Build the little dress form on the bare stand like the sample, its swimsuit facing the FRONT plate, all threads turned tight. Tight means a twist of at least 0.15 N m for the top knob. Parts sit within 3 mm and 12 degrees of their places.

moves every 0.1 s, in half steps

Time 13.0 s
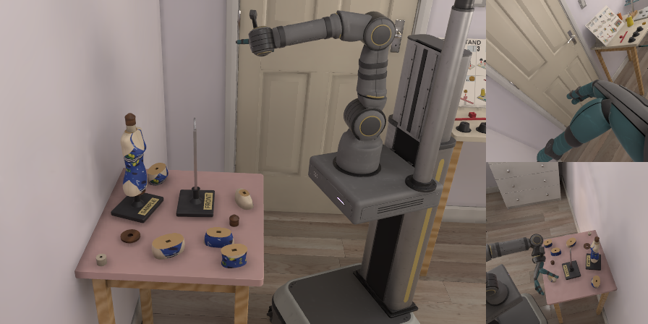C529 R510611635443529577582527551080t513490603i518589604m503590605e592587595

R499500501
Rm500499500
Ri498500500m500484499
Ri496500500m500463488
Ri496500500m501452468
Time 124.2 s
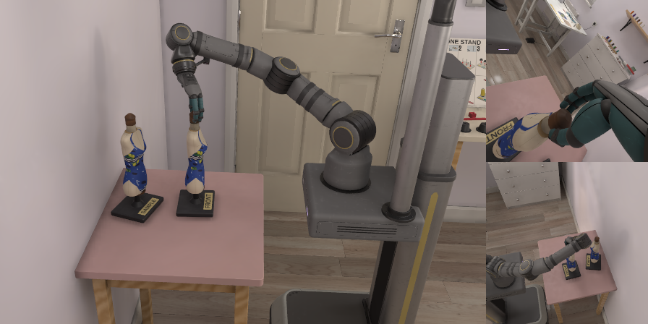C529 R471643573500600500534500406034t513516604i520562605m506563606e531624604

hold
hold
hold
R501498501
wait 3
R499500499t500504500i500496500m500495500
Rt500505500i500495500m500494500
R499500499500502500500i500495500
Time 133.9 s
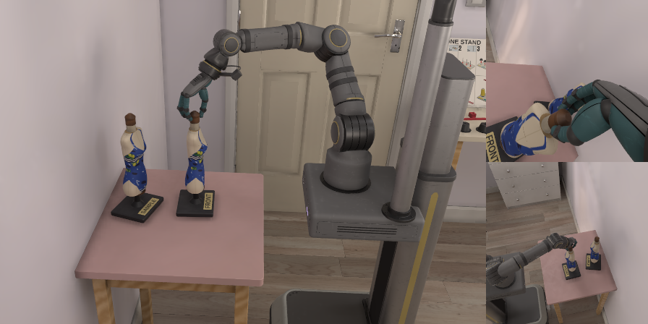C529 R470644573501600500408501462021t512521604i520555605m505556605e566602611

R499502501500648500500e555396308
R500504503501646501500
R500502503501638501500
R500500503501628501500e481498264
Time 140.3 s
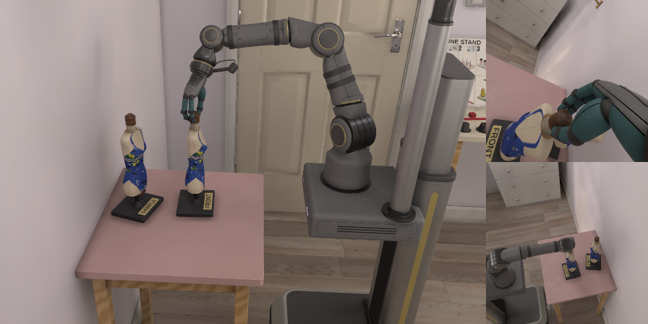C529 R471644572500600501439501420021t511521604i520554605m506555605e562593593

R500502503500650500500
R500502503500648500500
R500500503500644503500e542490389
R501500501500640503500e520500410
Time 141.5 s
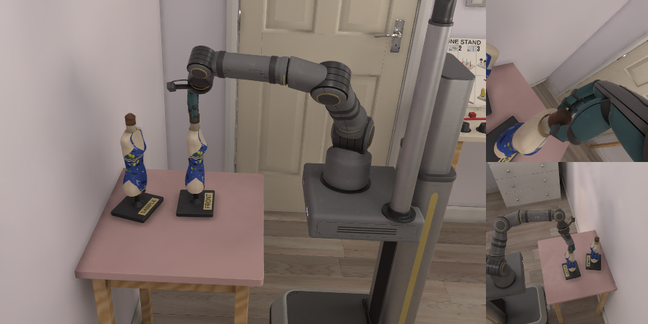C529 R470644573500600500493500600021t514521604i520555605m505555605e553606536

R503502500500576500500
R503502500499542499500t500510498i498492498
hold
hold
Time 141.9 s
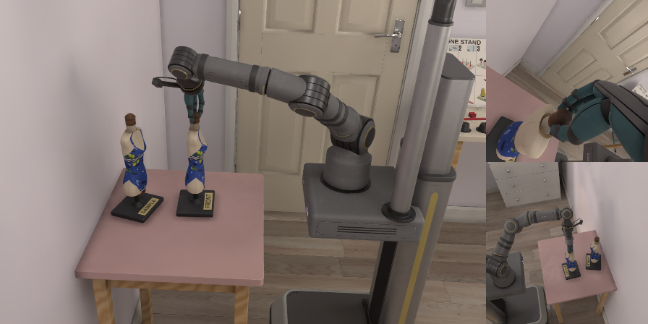C529 R470644573500600500526500597020t514521604i520554605m505555604e543612537

hold
R500500500500500500500
hold
hold
hold
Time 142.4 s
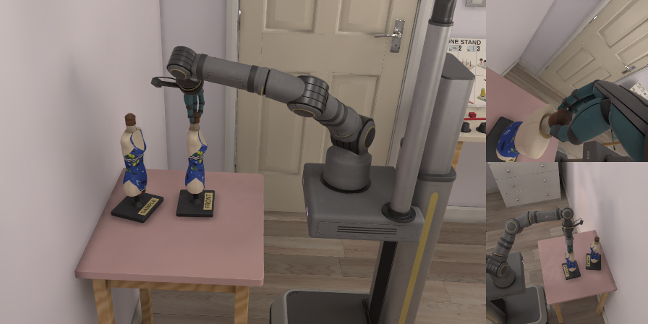C529 R470644573500600500527500596020t513521604i520554606m505555604e542613537

hold
Rt500506499i499496499m500498500
R501500499500496500500t500501500i500499500m500499500
Rt500499500i500501500m500501500
R501498499499492499500t500498500i500501500m500502500
R500498500499476499500t500498500i500502500m500502500
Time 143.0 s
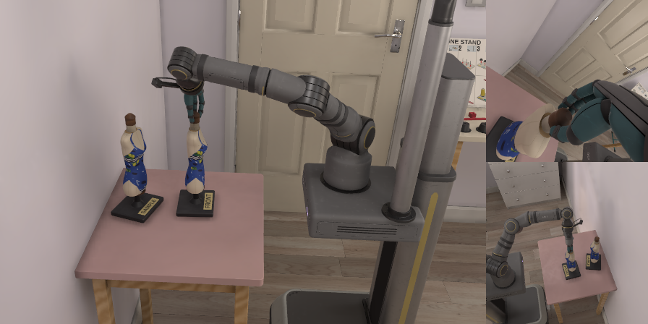C529 R470644573500600500525500597024t513520605i520557606m504557605e543612537

R500496500499452499500t500497500i500502500m500503500
R501496501500416500500t500496500i499507499m500506500
R501496501499384501500m501506500
R500496503499364501500t500498500i500504500m501503500e626404548
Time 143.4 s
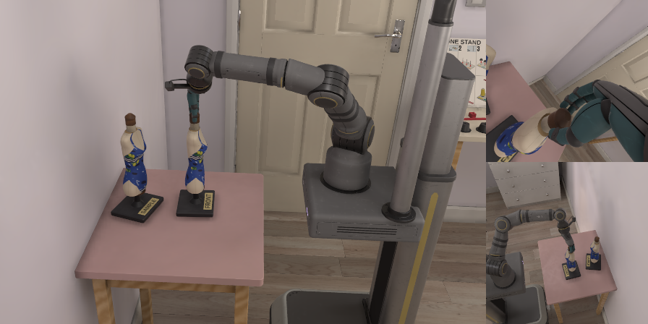C529 R471643573500600499478501597034t513516605i520563605m505562605e554605535

R500498503500356500500
R499500501501354501500
R500502500501354501500i500499500e581428665
R499506499500356500500
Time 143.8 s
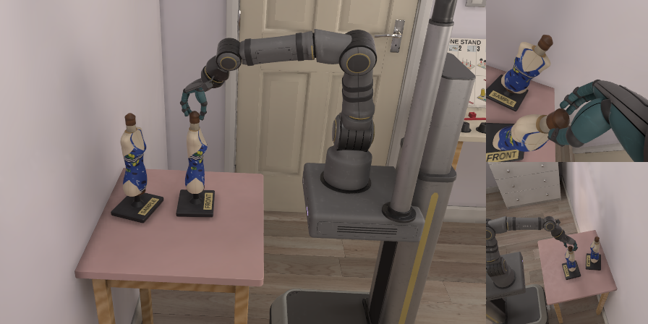C529 R471642573500600500413500550034t513516605i520563606m505562605e572590553

R497510500500360500500
R497510500500360500500
R497504500500358500500
R499500501500354503500
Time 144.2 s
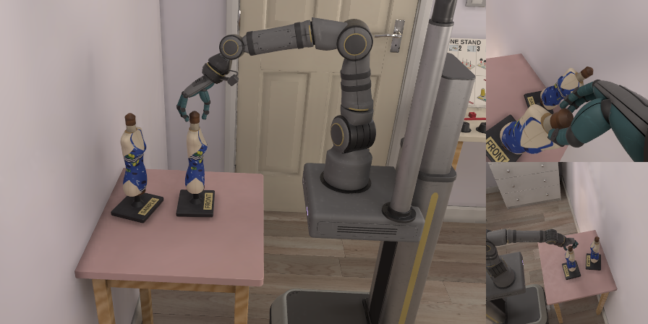C529 R471644572501600500404501473034t513516605i520563606m505562605e573587572

R497498503500352503500
R497498503497352503500e413558648
R500498503499352501500
R500500506499352501500
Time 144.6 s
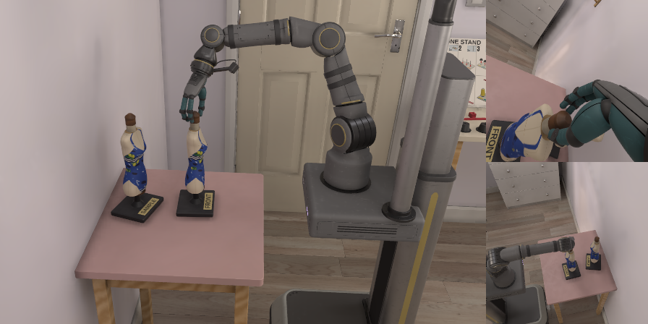C529 R471643572500600500456500410034t513516605i520563606m505562605e560595595

R499502504500354500500
R499504504500372500500
R500504503500396497500
R501502501500432497500
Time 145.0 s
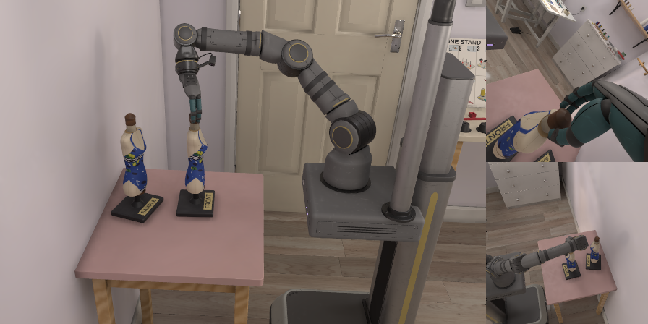C529 R470644573500600500519500402034t513516605i520563606m505562605e540610600

hold
hold
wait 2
Rt500502500i500498500m500499500
Rt500505500i500494500m500496500
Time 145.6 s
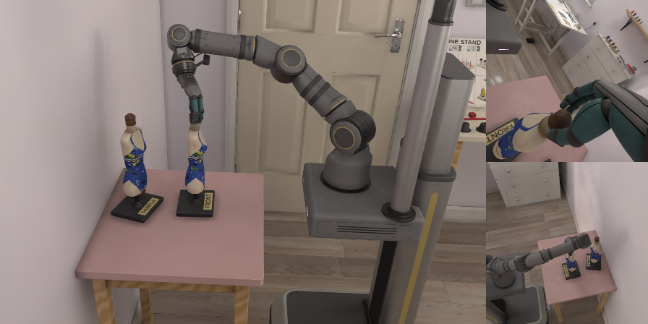C529 R471644573501600500534500406034t513516605i520562606m505562605e535614597

R500498503500502503500
Rt500505500i500494500m500496500
Rt499500500i500494500m500496500
R500498500500502500500i500494500m500496500
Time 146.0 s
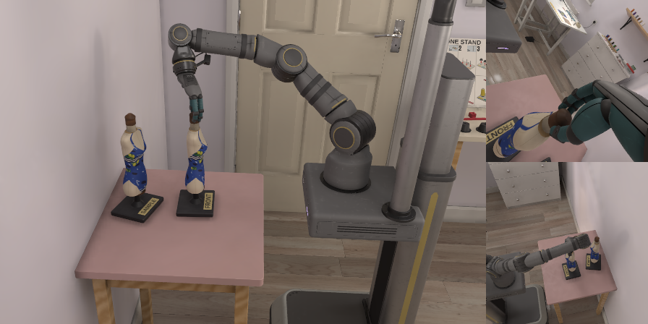C529 R471644573499600500533500406024t513520605i520556606m505558605e536613598

Ri500499499m500495500
R500500500499506499500t500504499i499497499m500499500
R500502500500522500500t501509498i499495498m500498499
R500502500500544500500t501512497i499493498m500497498
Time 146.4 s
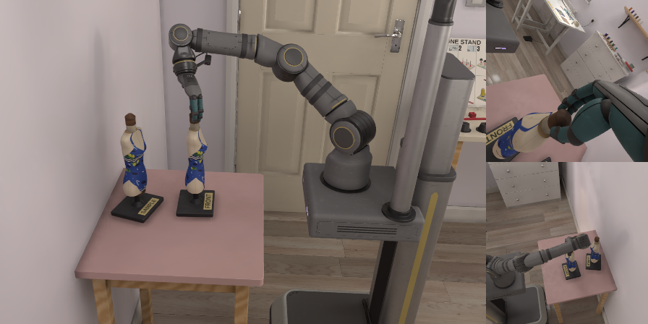C529 R471644573500600500529500404023t513520604i520555605m505556605e537612598

R500502500500580500500t501509498
R500502500500612500500i499494499
R500502500500636500500
R500502500500644500500i499495499
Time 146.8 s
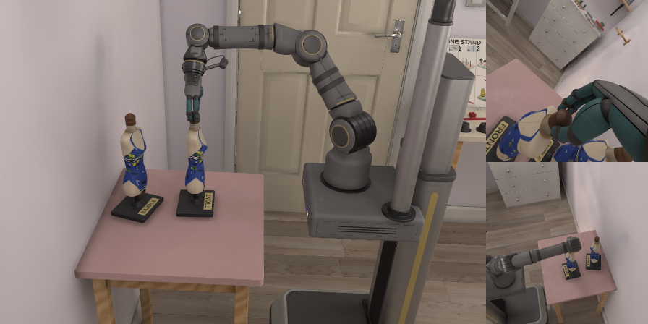C529 R471644572500600501476501403021t512520604i520554606m506555605e552601600

R499502501499648501500t502510498i499494498
R499502501499648501500t502511498m500496499
R500502503500648500500t503512497i499494498
R500502503500648500500
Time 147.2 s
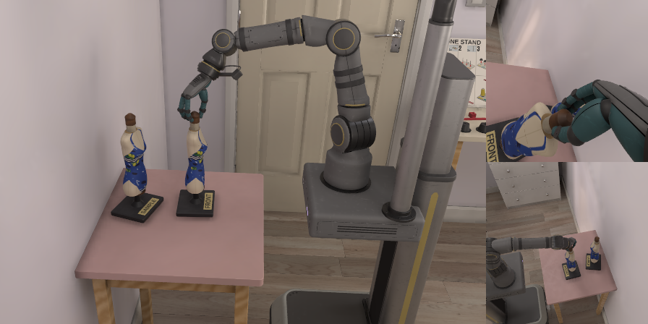C529 R471644572501600500412501453021t511521604i521554605m506556605e569588581

R500500503500644500500e542492391
R499500501500638503500t503510498i498492498m499494498e519502414
R499498501500634503500e495512404
R499498501501634501500
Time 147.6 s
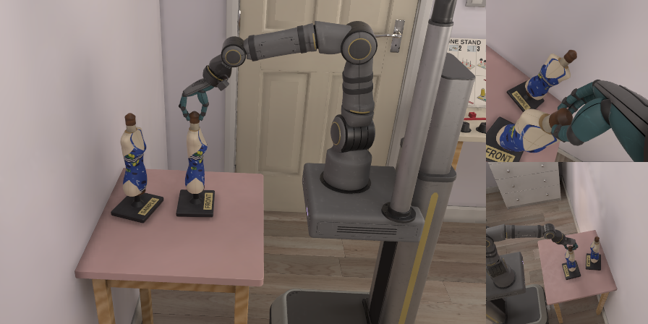C529 R471644573500600499404500529021t513522604i521555606m505556605e574588564

R500500503503638500500
R499500501501642499500
R499502501501646499500t500507499i499493498m500497499
R500502500500646500500t500508498e376598423
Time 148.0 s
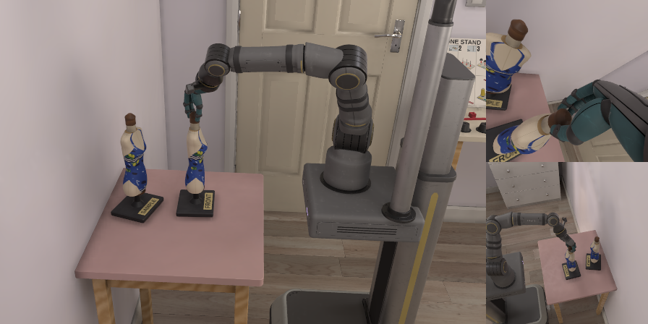C529 R470644573500600500454500589021t513521604i520555606m505555605e563598540

R501502501500632500500t500509498
R501502501500610500500t501511498i498492498m500496499
R501502501500576497500t501511497m500495498
R503502500500542497500t501509498i498493498m500496499
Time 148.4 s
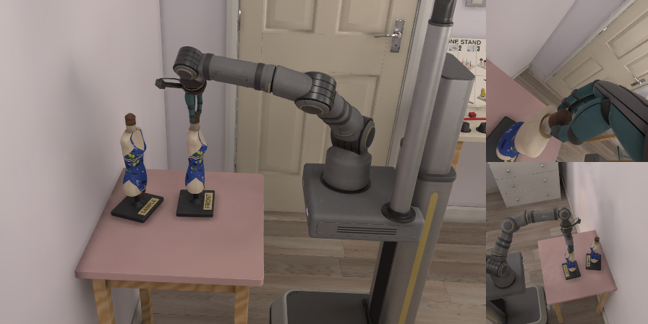C529 R470644573499600500519500598021t512522604i520554606m505555605e545611536

R503502500t501508498m501497499
Rt501509498i499493498
Rt501510498i499492498m500496499
Rt501511497m500496498
R500500500500500500500
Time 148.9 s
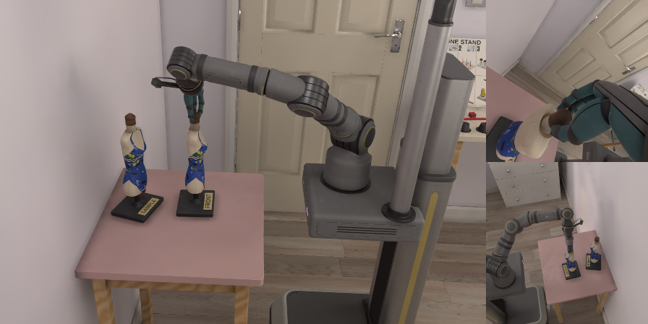C529 R470644573500600500527500596020t513522604i521554606m505555605e542613537

hold
Rm500496499
hold
R499500501500500500500
hold
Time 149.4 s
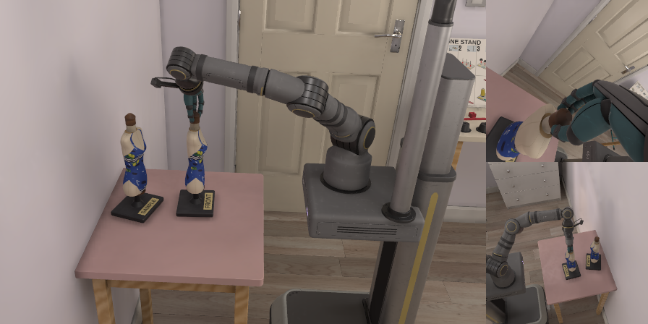C529 R470644573500600501528499596020t513522604i521554606m505556605e542613537

hold
R501500501
Rt501509498
Rt500504499i499497499m500498499
R501500501497496500500t500499500i500501500m500501500
R503500500497494500500
R503498500t500499500i500502500m500502500
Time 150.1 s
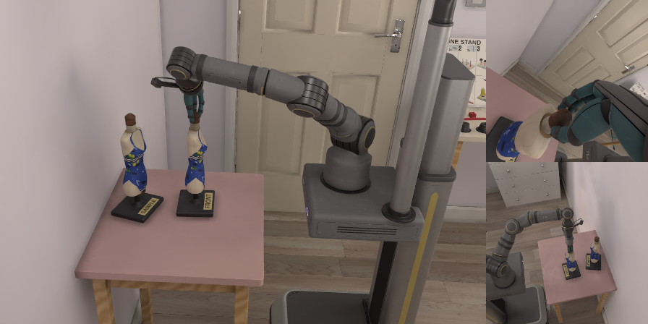C529 R470644573500600500527500596023t512520604i521556606m505557605e542613537

R501496501500480500500t500498500i500502500m500503500
R501496501500462500500t500496500i500503500m500504500
R500496500500426500500t500495500i499507499m500504500
R500496500499394501500t500497500i499506499m500503500
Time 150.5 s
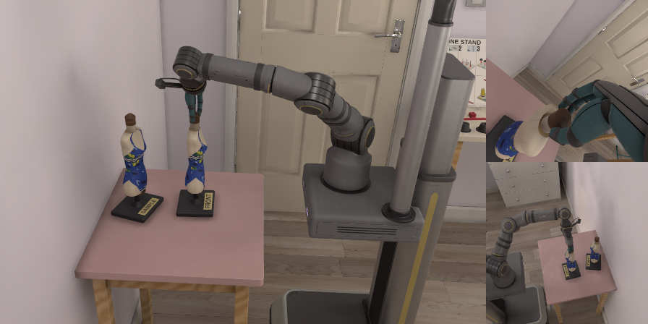C529 R471644573500600500509500600030t512517604i521559606m505560605e548609536

R500498503500370500500i499503499e623410536
R500498503501358501500i500501500
R500500503501354501500
R499500499501352501500
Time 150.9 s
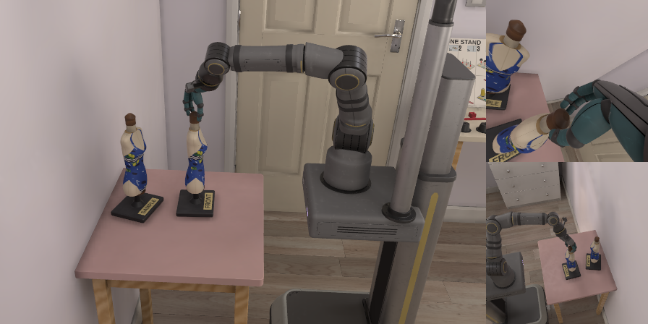C529 R471643573500600500438500578034t512516604i520563605m505562605e567594545

R499504499500356500500
R497510500500360500500i500499500
R497512500500362500500
R497506500500358500500
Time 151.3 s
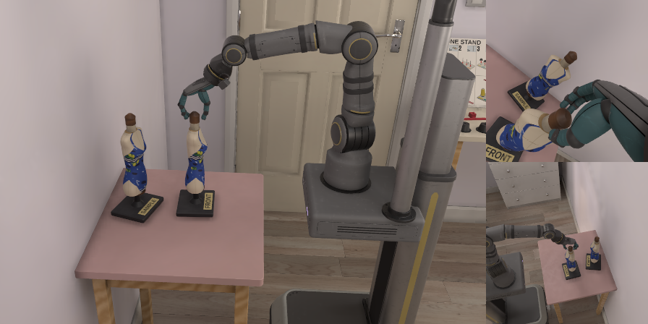C529 R471644572501600500400501509034t512516604i520563605m505562605e574587568

R499500501500356503500
R497498503500352503500
R499496501499352504500e420550646
R499496501499350501500
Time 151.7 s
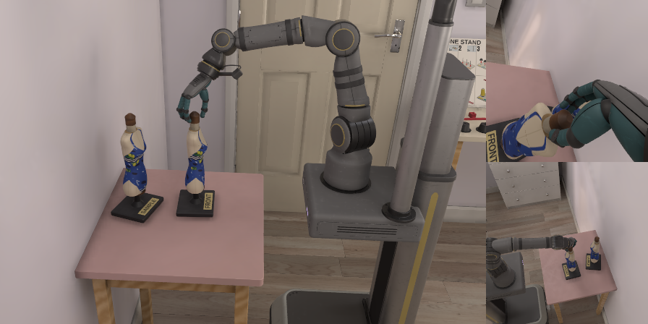C529 R471644572501600500419501442034t512516604i520562605m505562605e566591587

R500498506499352501500
R500502506500352500500
R499504504500366500500
R500504503500388500500
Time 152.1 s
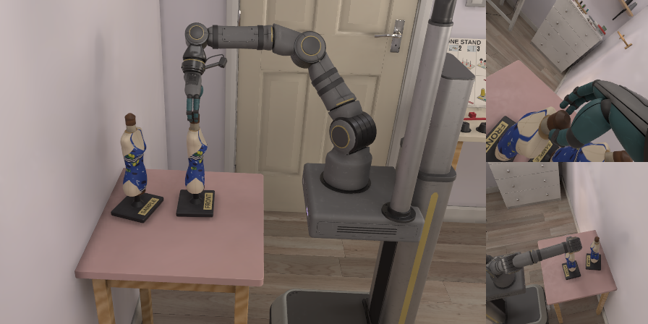C529 R471643572499600500499500400034t512516604i520562605m505562605e546606601

R500504503500422500500
R501502501501456499500
hold
hold
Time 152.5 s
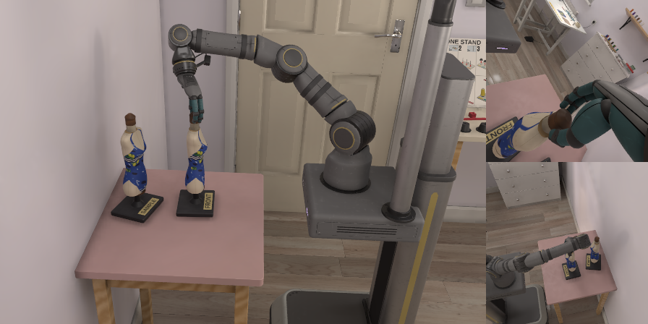C529 R471644573500600500533500406034t512516604i520562605m505562605e535613598

hold
hold
Rt500504500i500496500m500496500
R500498500
Rt500504500i500496500m500496500
